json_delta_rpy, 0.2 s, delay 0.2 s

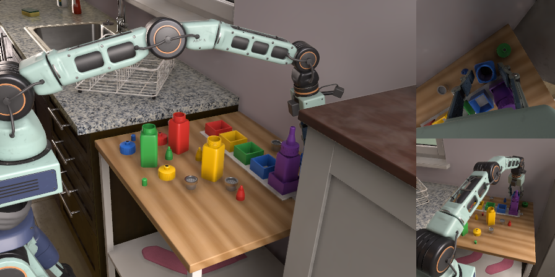R 766 -211 100, 24 -9 -97, -32 -95 1, 68. Base. Camera -85 -1015 700, 47 75 -46, 86 -51 5

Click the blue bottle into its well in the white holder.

{"arm": {"position": {"x": -0.2, "y": -0.4, "z": 0.0}, "grip": 0.28}}
